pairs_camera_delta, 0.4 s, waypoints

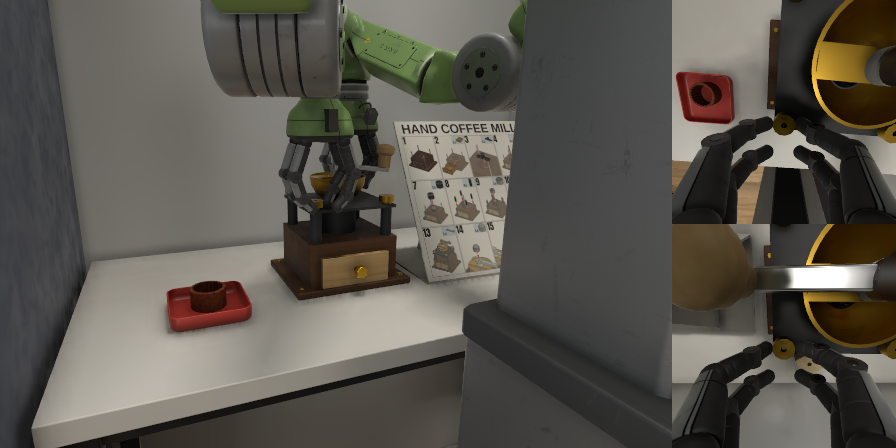R 29 -83 858, 0 97 25, -92 10 -39, 24, tips 19 -19 146, 18 20 146, -18 20 146, -18 -19 147. L -24 -34 669, 0 97 25, 90 -10 42, 23, tips 18 19 147, 18 -20 147, -18 -20 146, -18 20 147. Base. Camera 287, 0 -97 -25

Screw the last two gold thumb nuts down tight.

R: position x=+0 y=+0 z=+0 grip=-17 thumb thumb_x=+0 thumb_y=+8 thumb_z=-2 index index_x=+0 index_y=-10 index_z=-3 middle middle_x=+0 middle_y=-11 middle_z=-3 ring ring_x=+0 ring_y=+12 ring_z=-3 | L: grip=-18 thumb thumb_x=+0 thumb_y=-11 thumb_z=-4 index index_x=+0 index_y=+17 index_z=-6 middle middle_x=+0 middle_y=+16 middle_z=-5 ring ring_x=+0 ring_y=-17 ring_z=-6 | base forward=+0 left=+0 turn_left=+0.0
